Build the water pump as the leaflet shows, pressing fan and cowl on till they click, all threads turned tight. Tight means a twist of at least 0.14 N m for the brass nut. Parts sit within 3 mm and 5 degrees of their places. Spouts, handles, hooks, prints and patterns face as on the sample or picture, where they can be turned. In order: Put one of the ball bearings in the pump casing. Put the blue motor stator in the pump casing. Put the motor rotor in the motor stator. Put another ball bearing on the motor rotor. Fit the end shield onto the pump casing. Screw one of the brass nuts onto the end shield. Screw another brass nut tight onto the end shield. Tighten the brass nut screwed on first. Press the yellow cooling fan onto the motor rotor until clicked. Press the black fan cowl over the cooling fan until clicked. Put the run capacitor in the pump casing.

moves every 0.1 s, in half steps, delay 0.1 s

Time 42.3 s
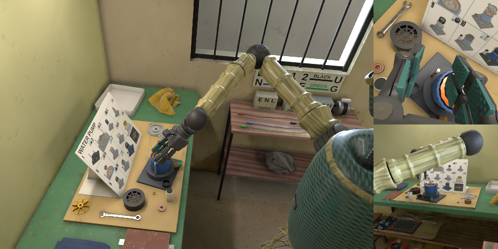C540 R479716452438577485476499597043e586648553

R507538436500464500500
R507544436500464500500
R508548438498464499500
R507550443498464499500
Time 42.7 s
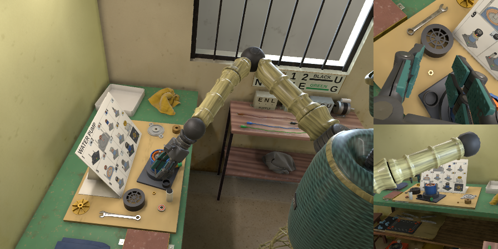C540 R481725438445577469451499587043e579651550

R507550446500466500500e466526482
R505552447500466500500e464528480
R506554453500464500500e466524479
R505554460500466500500e469528481
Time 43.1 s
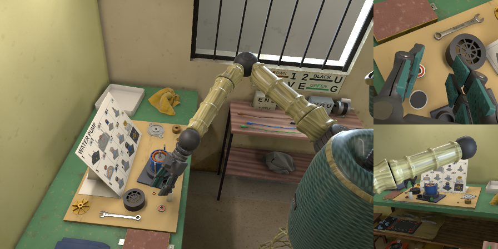C540 R482736426455578456430500571043e571656545

R507554467500470500500
R504546480500478500500
R502534491500488500500
R501518498
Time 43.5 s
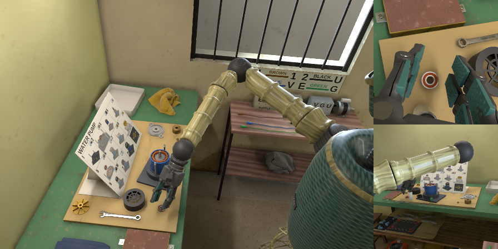C540 R482747420465578448417499556043e567662543

hold
hold
R498510499
R497518500
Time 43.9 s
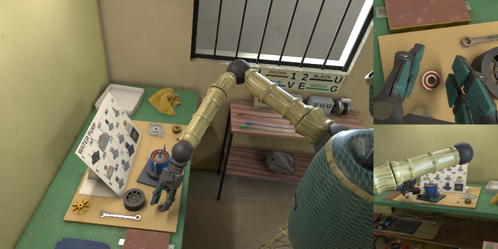C540 R483749420465578448417499555043e566663543

R496520502
R497516500
R498512499
hold
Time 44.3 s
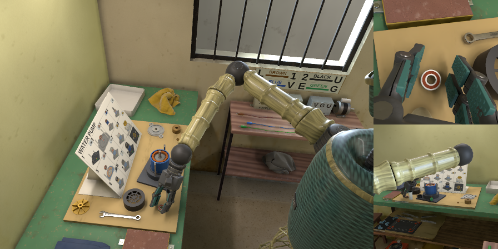C540 R482753420465578448417500555043e566665542

R500502500
R500500500500498500479
hold
hold
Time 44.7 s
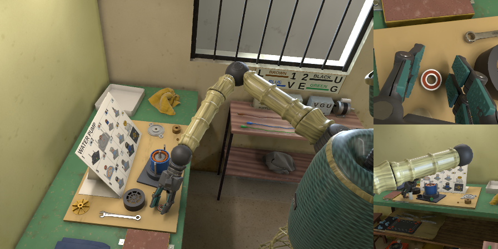C540 R482754420465578447416500554032e566665542

R501500498
hold
hold
R500500500500500500490
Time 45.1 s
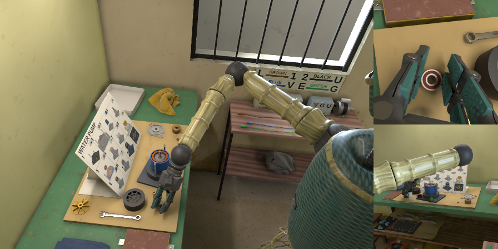C540 R482754420466578447416500554030e566665542

hold
hold
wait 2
R498482499500504500500
R494464500500510500500
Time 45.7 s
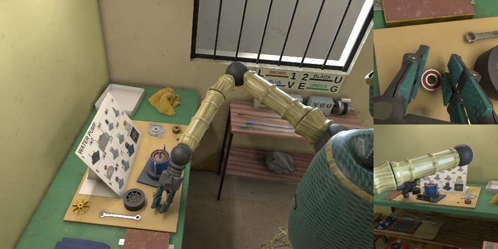C540 R482753420465578447416500555030e566664542

R488448508501520498500
R481438516501530498500e513466506
R481436526500534500500
R483438535500536500500
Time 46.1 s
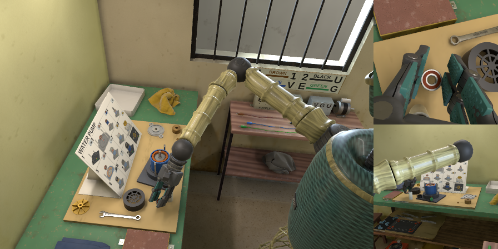C540 R479741423457578454427500568030e569657543

R488438542500536500500
R493440546502536501500
R495444553502536501500
R498446558500536500500
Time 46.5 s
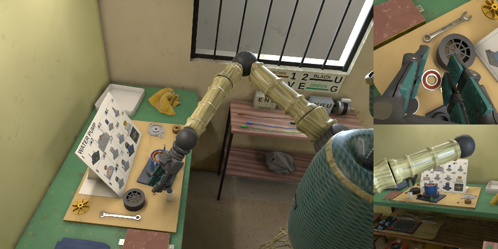C540 R477728433446578468449500586030e575651547

R500450562500536500500
R499454567500536500500e536484520
R500458568501536498500e534486518
R502466572501536498500e534488518
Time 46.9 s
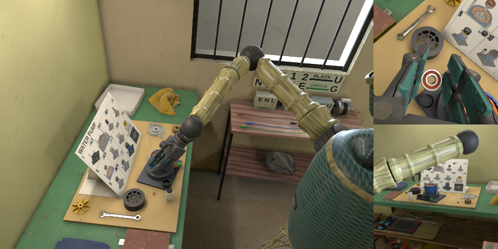C540 R477717447439578483474500596030e583647551

R501474577502536501500
R499482578502536501500
R496496573501534498500
R494508566501532498500
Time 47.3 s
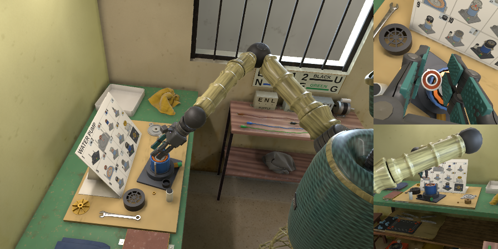C540 R477712464437578500500500600030e590645554

R495520543501524498500
R498524521501514498500
R498518506502506501500
R500506500
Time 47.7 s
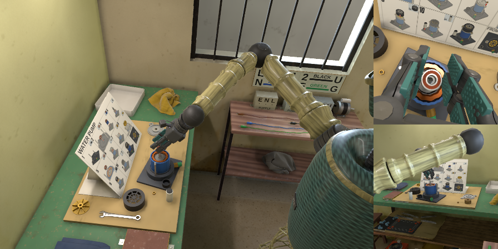C540 R476716473438578510516500599030e590647555

hold
hold
R500506497
R500514494
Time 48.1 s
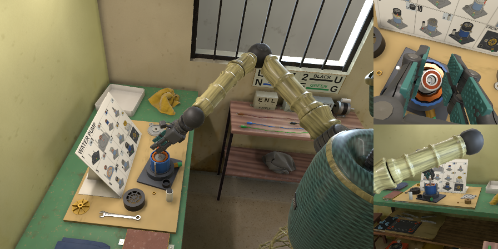C540 R477717473438578510516500599030e590647555

R500522497
R501528498
R501530498
R500526500e495520503
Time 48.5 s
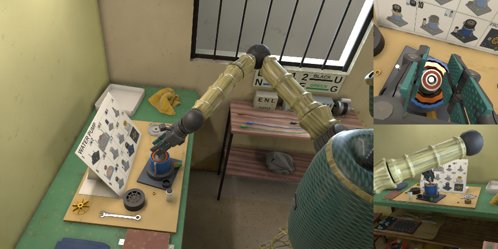C540 R477722472438578510516500599030e588649555

R500516500
hold
hold
R498506499
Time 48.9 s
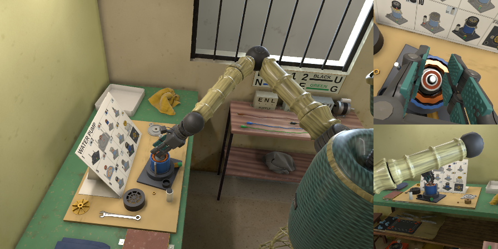C540 R477723472437577510516500599030e588651555

R498500499500500497510
hold
R498498499
hold
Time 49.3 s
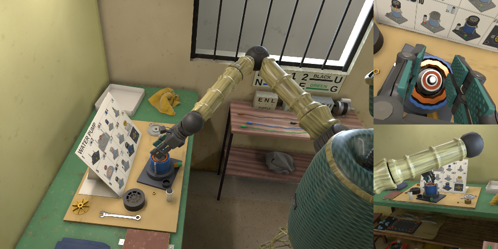C540 R476723472438578510516500599040e588650555

R500496500
R500488500500500494500
R503480500499500489475
R503484500497500479500
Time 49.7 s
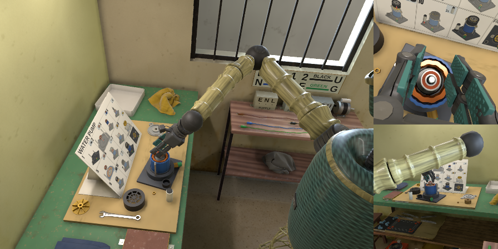C540 R477721472441580510516500599039e588648554

R503496500496502471500
R503504500496500465500
R504506498495500459500
R506506500493500455500
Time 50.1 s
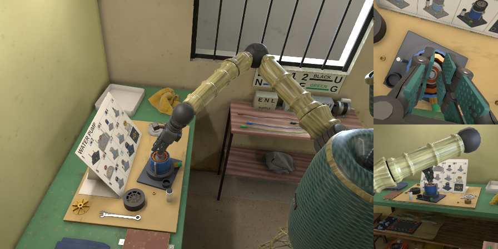C540 R478721472464593506516500599015e583644550

R506506500493500452500
R504506498495500454500e455508470
R504506498495500459500
R503510500497500476500
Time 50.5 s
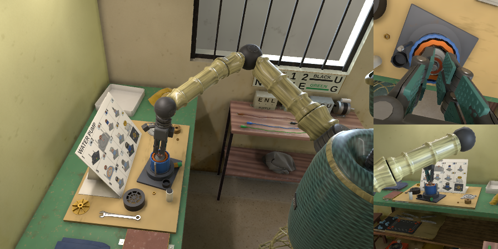C540 R479723472497600501516500599015e574645544

R500514500
R503518500
R500520500
R500530500
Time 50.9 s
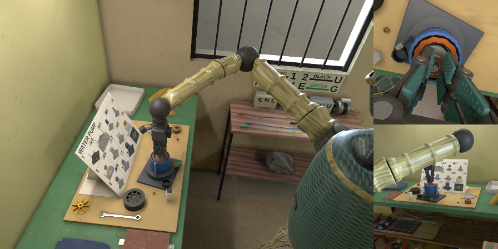C540 R479724472499600500516500599015e573646544

R500540500
R500550500
R500556500
R500554500
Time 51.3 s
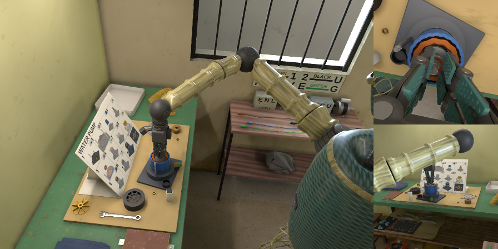C540 R479727472499600500516500599015e573647544

R500550500
R500538500
R500526500
R500514500
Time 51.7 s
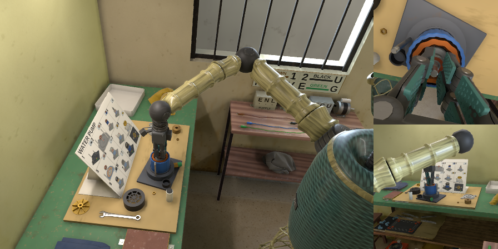C540 R479728472499600500516500599015e573647543

R500500500501500498519
R500492500
R501488498
R501488498
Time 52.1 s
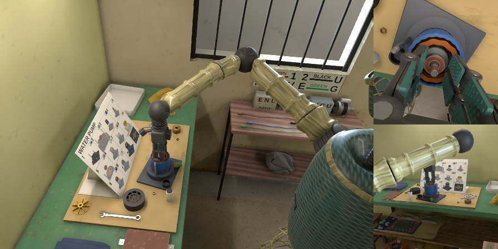C540 R479726472500600500516500599034e573646543

hold
hold
hold
hold
